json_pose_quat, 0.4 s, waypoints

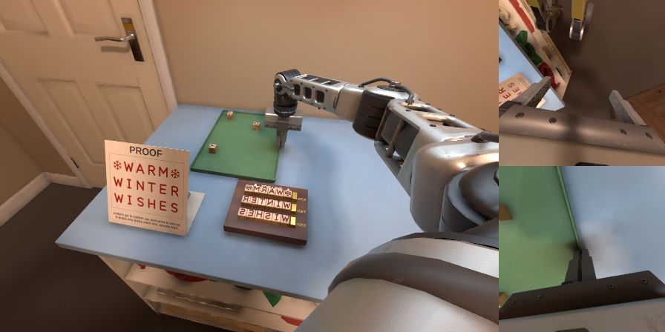R 516 -496 20, 0 0 -100, -75 -66 0, 4. L 283 189 277, 0 0 -100, 0 100 0, 110. Base. Head -37 43. Camera 106 -50 475, 58 -44 -68, -61 -79 0
{"right": {"position": [0.516, -0.496, 0.020], "rotation": [0.001, 0.911, -0.413, -0.001], "gripper": 0.004}, "left": {"position": [0.283, 0.189, 0.277], "rotation": [0.001, 0.000, -1.000, 0.000], "gripper": 0.110}, "base": [0.000, 0.000, 0.000], "head": [-0.653, 0.751]}

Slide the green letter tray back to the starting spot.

{"right": {"position": [0.523, -0.489, 0.020], "rotation": [0.000, 0.911, -0.412, 0.000], "gripper": 0.000}}
